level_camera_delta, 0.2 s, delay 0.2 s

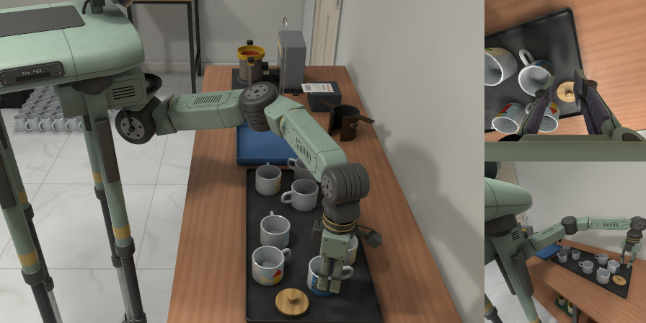R 191 768 702, 0 100 0, -27 0 -96, 30. Base. Camera 1674, 0 56 83, 100 -1 0

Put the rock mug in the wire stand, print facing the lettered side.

R496513528500494500500 B500500500
